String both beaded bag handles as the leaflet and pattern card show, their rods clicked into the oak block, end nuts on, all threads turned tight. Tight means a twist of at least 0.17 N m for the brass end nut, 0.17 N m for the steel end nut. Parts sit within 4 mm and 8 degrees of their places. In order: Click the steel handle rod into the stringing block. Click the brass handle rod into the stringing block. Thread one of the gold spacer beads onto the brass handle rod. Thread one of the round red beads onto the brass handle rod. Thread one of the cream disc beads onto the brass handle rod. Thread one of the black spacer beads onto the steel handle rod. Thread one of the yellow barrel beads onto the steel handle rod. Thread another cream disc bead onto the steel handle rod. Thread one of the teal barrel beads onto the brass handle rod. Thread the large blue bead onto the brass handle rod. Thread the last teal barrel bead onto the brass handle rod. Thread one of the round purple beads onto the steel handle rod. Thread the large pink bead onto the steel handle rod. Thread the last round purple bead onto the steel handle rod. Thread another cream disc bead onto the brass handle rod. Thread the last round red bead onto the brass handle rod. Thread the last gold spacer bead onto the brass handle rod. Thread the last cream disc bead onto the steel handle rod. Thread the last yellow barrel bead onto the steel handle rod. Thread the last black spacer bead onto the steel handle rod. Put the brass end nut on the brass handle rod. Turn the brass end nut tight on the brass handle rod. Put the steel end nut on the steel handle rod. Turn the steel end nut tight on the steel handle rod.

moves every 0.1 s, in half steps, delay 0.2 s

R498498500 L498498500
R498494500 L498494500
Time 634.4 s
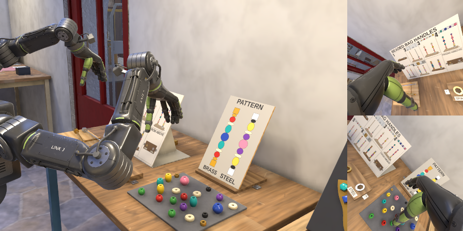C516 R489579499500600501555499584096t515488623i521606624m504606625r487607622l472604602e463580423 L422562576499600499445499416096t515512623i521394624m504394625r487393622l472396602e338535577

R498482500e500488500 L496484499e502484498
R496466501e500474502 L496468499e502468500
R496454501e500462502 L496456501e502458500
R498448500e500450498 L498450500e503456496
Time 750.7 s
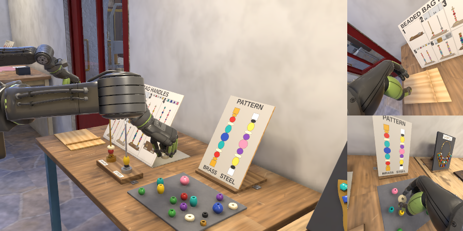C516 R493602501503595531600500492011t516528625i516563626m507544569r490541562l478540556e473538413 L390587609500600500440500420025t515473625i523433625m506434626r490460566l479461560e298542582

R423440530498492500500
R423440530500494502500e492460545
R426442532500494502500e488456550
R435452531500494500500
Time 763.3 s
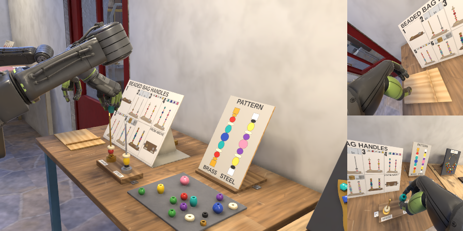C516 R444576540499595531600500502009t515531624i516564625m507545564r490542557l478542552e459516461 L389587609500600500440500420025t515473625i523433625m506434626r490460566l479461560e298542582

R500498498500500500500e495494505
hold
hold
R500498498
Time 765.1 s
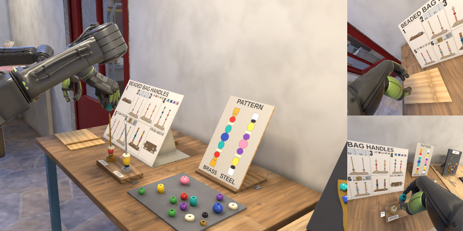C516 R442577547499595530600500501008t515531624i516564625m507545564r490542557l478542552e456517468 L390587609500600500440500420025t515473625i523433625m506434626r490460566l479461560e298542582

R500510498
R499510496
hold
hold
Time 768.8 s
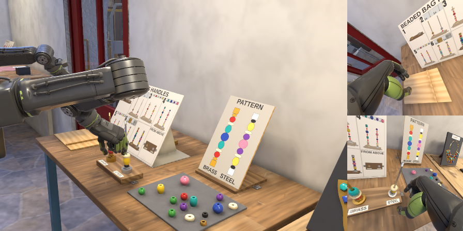C516 R454608511499595531600500501027t515517625i515576625m507544574r490539565l479539559e473535441 L390587609500600500440500420025t515473625i523433625m506434626r490460566l479461560e298542582

R575500429
R578502431e484530383
R582506437
R583510443
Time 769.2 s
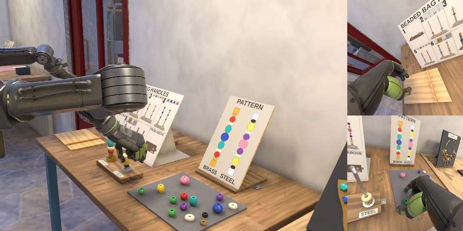C516 R473608494499595531600500501027t515517625i515576625m507544574r490540566l479539560e472539408 L390587609500600500440500420025t515473625i523433625m506434626r490460566l479461560e298542582

R586512448
R588514450
R586516452
R588516450502500500500
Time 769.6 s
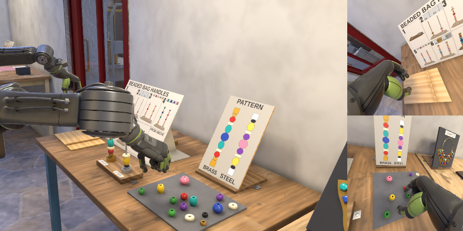C516 R492611482499595530600500501027t515517625i515576625m507544574r490540566l479539560e467544392 L390587609500600500440500420025t515473625i523433625m506434626r490460566l479461560e298542582

R588514450
R588514450
R586514452
R586514452
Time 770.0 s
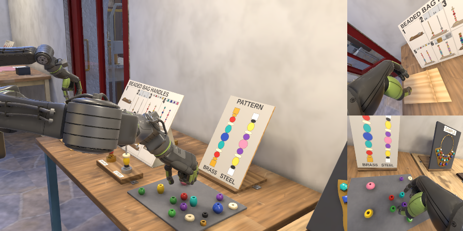C516 R512615471499595531600501502027t515517625i515576625m507544574r490540566l479539560e464546386 L390587609500600500440500420025t515473625i523433625m506434626r490460566l479461560e298542582

R575518460
R559522470
R536520483
R515514494
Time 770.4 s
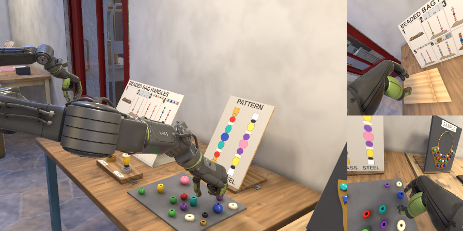C516 R528619462499595531600501502027t515517625i515576625m507544574r490540566l479539560e464547386 L390587609500600500440500420025t515473625i523433625m506434626r490460566l479461560e298542582

R502506498
hold
hold
hold
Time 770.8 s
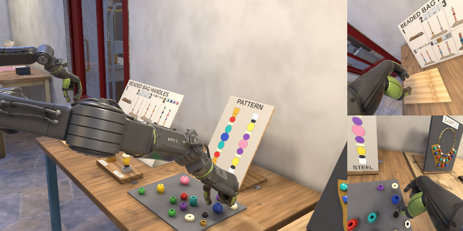C516 R534623460499595531600501502027t515517625i515576625m507544574r490540566l479539560e466548389 L390587609500600500440500420025t515473625i523433625m506434626r490460566l479461560e298542582

R498498500
hold
R496498503
hold
R496496501
hold
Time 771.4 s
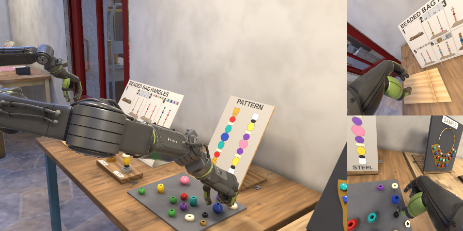C516 R534623460499595531600500501027t515517625i515576625m507544574r490540566l479539560e466548389 L390587609500600500440500420025t515473625i523433625m506434626r490460566l479461560e298542582

hold
hold
R499502504
R499508510
R500516516
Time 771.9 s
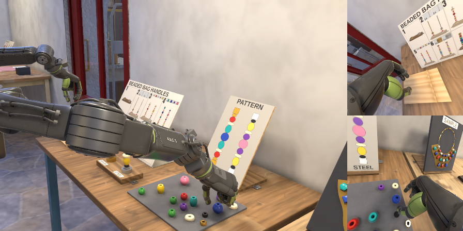C516 R533623461499595531600500501027t515517625i515576625m507544574r490540566l479539560e465548388 L390587609500600500440500420025t515473625i523433625m506434626r490460566l479461560e298542582

R500522518
R500522512
R497520506
R498512502
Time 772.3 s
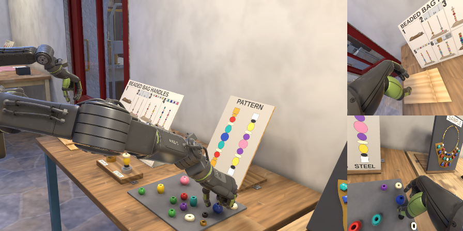C516 R534627464499595531600501502027t515517625i515576625m507544574r490540566l479539560e467549392 L390587609500600500440500420025t515473625i523433625m506434626r490460566l479461560e298542582

R498506500
hold
hold
R498498498
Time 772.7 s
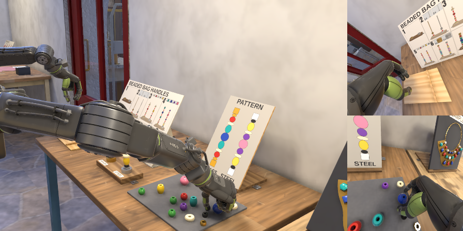C516 R534630465499595531600500501027t515517625i515576625m507544574r490540566l479539560e468550394 L390587609500600500440500420025t515473625i523433625m506434626r490460566l479461560e298542582

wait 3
Rt500506500i500495500
hold
Ri500495500
Rt500505500i500495500
Ri500495500
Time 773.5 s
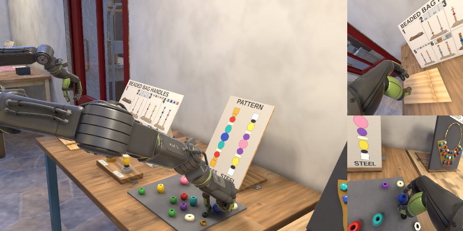C516 R534630465499595531600500501020t515522625i515572625m507544574r490540566l479539560e468550394 L390587609500600500440500420025t515473625i523433625m506434626r490460566l479461560e298542582

Rt500505500i500495500
Rt500501500i500499500
Rt500506499i500495499m500500499r500500499l500500499
Rt500510497i501490497m500500497r500500497l500500497
Rt501513496i502487496l501500497
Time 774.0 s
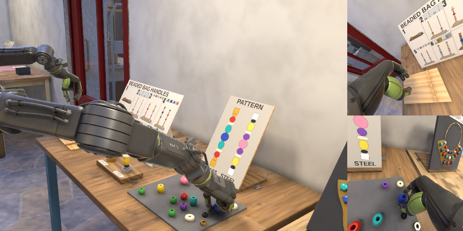C516 R534630465499595531600500501015t515525625i515568626m507544574r490540566l479539560e468550394 L390587609500600500440500420025t515473625i523433625m506434626r490460566l479461560e298542582

Rm500500497r500500497
Rt501514497i502487497m500500497r500500497l501501498
Ri501488497m500500497l501500498
Rm500500497r500500497l500500498
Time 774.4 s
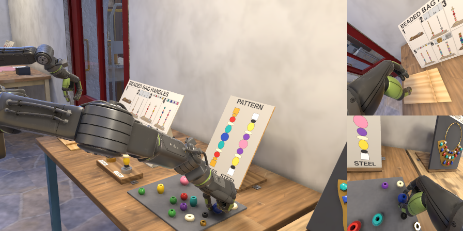C516 R534630465499595531600500501013t515527624i516566625m507544571r490540562l479540557e468550394 L390587609500600500440500420025t515473625i523433625m506434626r490460566l479461560e298542582

Rm500500497l500500498
Rm500500497r500501497l500500498
hold
Ri502487497m500500497l500501498
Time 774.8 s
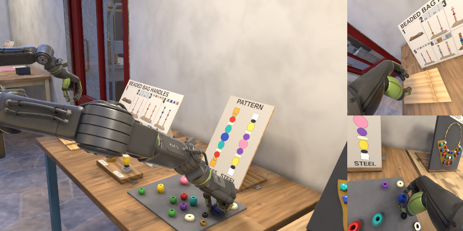C516 R534630465499595531600500501013t515527624i515566625m507544567r490540559l479540554e468550394 L390587609500600500440500420025t515473625i523433625m506434626r490460566l479461560e298542582

hold
R498492500t501512497i502489497m500501498r499501499
R498484500t500510497i501490497l500501499
R494472503t500509498r500501499
R485458508i501491498r500501499
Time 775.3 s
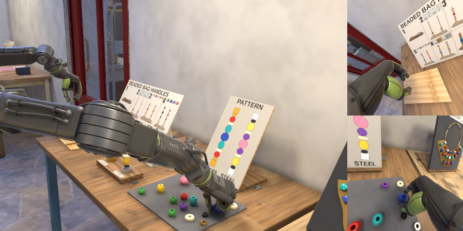C516 R534630465499595531600500502013t515527624i515567625m507544563r490541557l478541552e468550394 L390587609500600500440500420025t515473625i523433625m506434626r490460566l479461560e298542582

R466450521t501509498i501492498
R444450536t501509498r500501500
R427452546e498486498
R420452553m500500501e503482508
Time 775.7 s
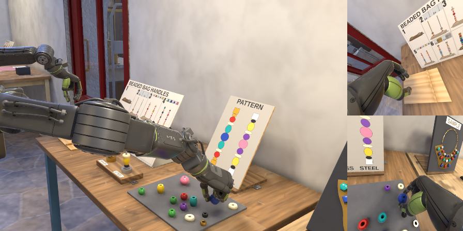C516 R528621468499595531600500501014t515526624i515566625m507545563r490542556l478542551e467548390 L390587609500600500440500420025t515473625i523433625m506434626r490460566l479461560e298542582

R417452555t500508498i501493498
R416454553
R418452553
R418452553
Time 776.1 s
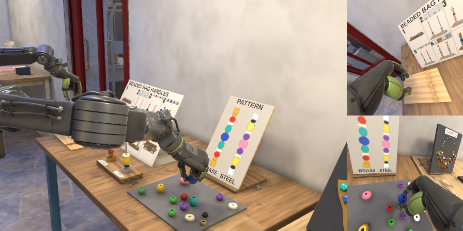C516 R513612478500595531600500501014t515526624i515566625m507545563r490543556l478542551e467545391 L390587609500600500440500420025t515473625i523433625m506434626r490460566l479461560e298542582

R418454553e516474544
R418454553e517470552
R418452551e514468563
R418452553
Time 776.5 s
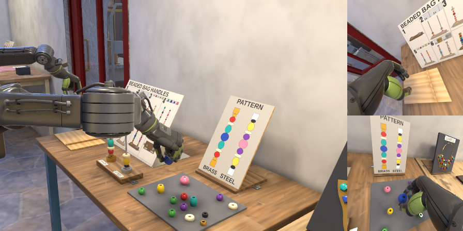C516 R495602490500595531600500501014t515526624i515567625m507545564r490543556l478542551e470541399 L390587609500600500440500420025t515473625i523433625m506434626r490460566l479461560e298542582

R420454551
R418452553i501493499r500500501l501500501
R418452553498500500500e500458591
R418454553e494454590
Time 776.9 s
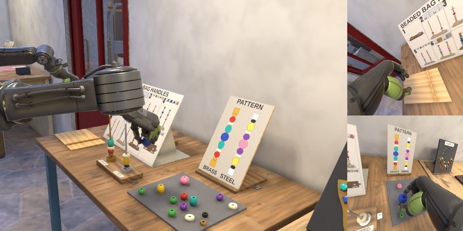C516 R477592502500595531600500501014t515526624i515567625m507545564r490543556l478542551e473534413 L390587609500600500440500420025t515473625i523433625m506434626r490460566l479461560e298542582

R423456555m500500501e486458591
R428462562
R433468571
R440478581
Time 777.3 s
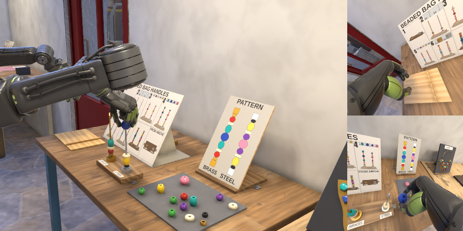C516 R457581516500595531600500501014t515527624i515567625m507545564r490543557l479542552e470523438 L390587609500600500440500420025t515473625i523433625m506434626r490460566l479461560e298542582

R448486582e464486596
R458490576e462490582
R471492558e471498558
R484498534e482502535
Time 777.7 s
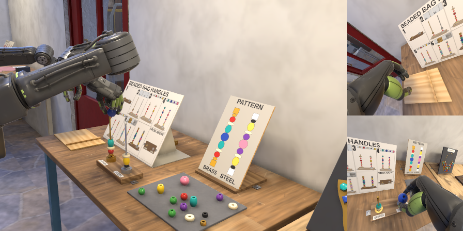C516 R446577532499595530600500501014t515527624i515567625m507545564r490543557l479542552e464521455 L390587609500600500440500420025t515473625i523433625m506434626r490460566l479461560e298542582

R496498515
hold
R502498498502500500500
hold
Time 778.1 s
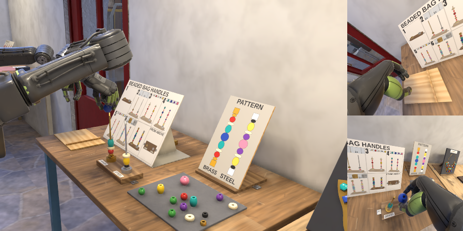C516 R441577541499595530600500501014t515527624i515567625m507545564r490543557l479542552e460520464 L389587609500600500440500420025t515473625i523433625m506434626r490460566l479461560e298542582

hold
hold
R499498496
R501498494
hold
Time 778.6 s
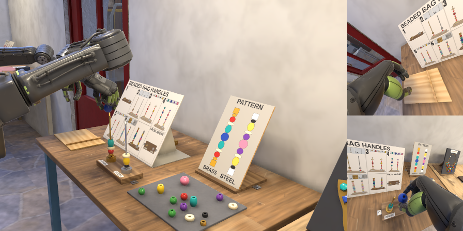C516 R442577541499595531600500501014t515527624i515567625m507545564r490543557l479542552e460521464 L390587609500600500440500420025t515473625i523433625m506434626r490460566l479461560e298542582

hold
hold
R499498510
R499498524
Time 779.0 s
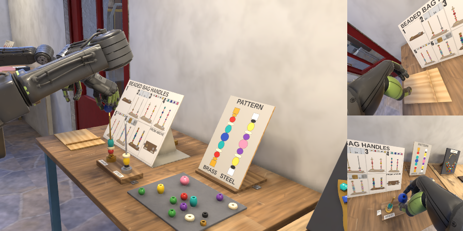C516 R442577541499595531600500501014t515527624i515567625m507545564r490543557l479542552e460521463 L390587609500600500440500420025t515473625i523433625m506434626r490460566l479461560e298542582

R499498524
R500500518
R501502510
R501504504
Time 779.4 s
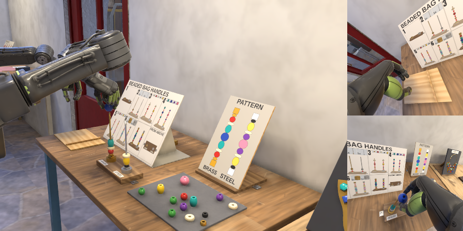C516 R442577545499595531600500501014t515527624i515567625m507545564r490543557l479542552e458521467 L390587609500600500440500420025t515473625i523433625m506434626r490460566l479461560e298542582

R500506500
R500510498
R499510496
R499508496
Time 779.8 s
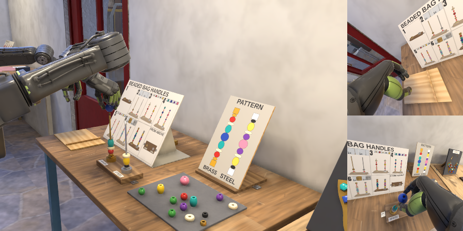C516 R442578547499595531600500501014t515527624i515567625m507545564r490543557l479542552e458523468 L390587609500600500440500420025t515473625i523433625m506434626r490460566l479461560e298542582

R499504496
hold
hold
R500508498
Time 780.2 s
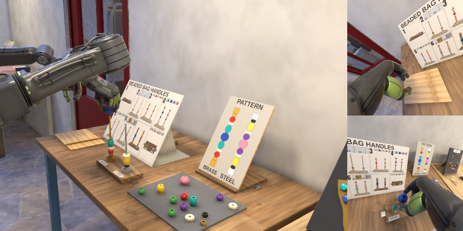C516 R442580547499595531600500501014t515527624i515567625m507545564r490543557l479542552e458524469 L390587609500600500440500420025t515473625i523433625m506434626r490460566l479461560e298542582

R500522498
R499542496
R499558496e502526512
R499566496
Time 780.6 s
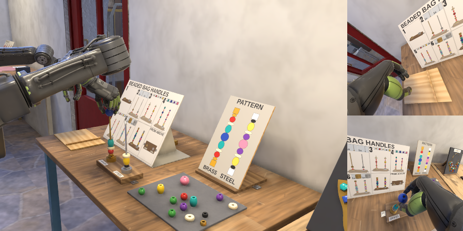C516 R442583547500595531600500501014t515527624i515567625m507545564r490543557l479542552e458525469 L390587609500600500440500420025t515473625i523433625m506434626r490460566l479461560e298542582

R499566496
R499558496
R499544496
R500526498
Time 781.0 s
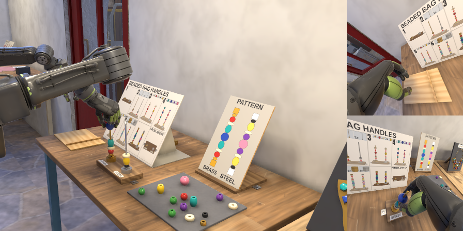C516 R442597547499595531600500501014t515527624i515567625m507545564r490543557l479542552e459532471 L390587609500600500440500420025t515473625i523433625m506434626r490460566l479461560e298542582

R500514498
hold
hold
hold
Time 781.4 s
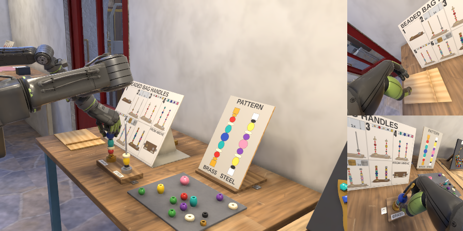C516 R442604547499595531600500501014t515527624i515567625m507545564r490543557l479542552e459537473 L390587609500600500440500420025t515473625i523433625m506434626r490460566l479461560e298542582

Rt500504499i501496499
R499496496t501500500i500499500
R501494490t500498500i500502500
R502492482t500496500i500504500e503488492
R499488466t499492500i500508500m500499502r500500502l500499502
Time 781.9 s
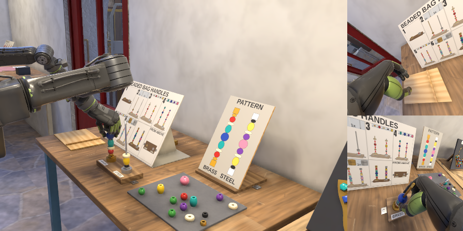C516 R442604547499595531600500501016t515526624i515568626m507545564r490543557l479542552e459537472 L390587609500600500440500420025t515473625i523433625m506434626r490460566l479461560e298542582

R499486450500502500500t500494500m500499505r500498504l500498504
R503494429500504500500i500504500m499499507r500500504l500500503
R504502411500506500500m499500506r500498505l500500503
R507508402500506500500m500500504r500499505l500500502e529496444
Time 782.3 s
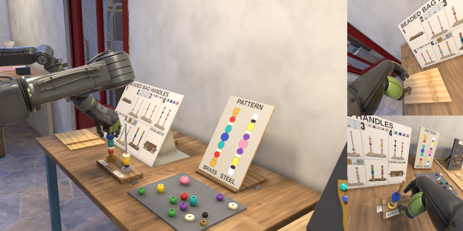C516 R442602541500595531600500501025t515519624i515575626m507544567r490542559l479541554e462534468 L389587609500600500440500420025t515473625i523433625m506434626r490460566l479461560e298542582

R513512399498506500500m500500503e528498438
R528514408498508500500i500499500l500500501e527504432
R546514419500508500500l500500501e528506420
R566514433500506500500e524506410
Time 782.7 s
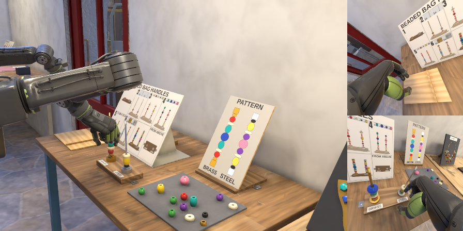C516 R444604520501595531600500496026t515518624i515576626m506543573r490540565l478540557e468534456 L390587609500600500440500420025t515473625i523433625m506434626r490460566l479461560e298542582

R581516441498506500500e519508403
R587516442498508500500l500499501e515510397
R585514444500508500500e507526400
R583514445500508500500e501534401
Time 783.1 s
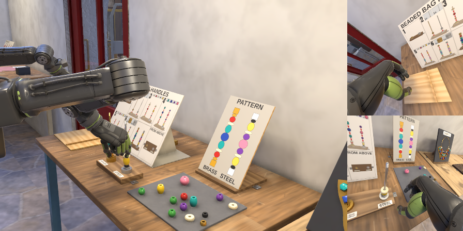C516 R458608505503595531600500491026t515518624i515575626m506543574r490541566l478540558e473535436 L390587609500600500440500420025t515473625i523433625m506434626r490460566l479461560e298542582

R585516444500508500500l501500501e494522410
R585516444502506500500
R585514444502506500500
R585516444500508500500
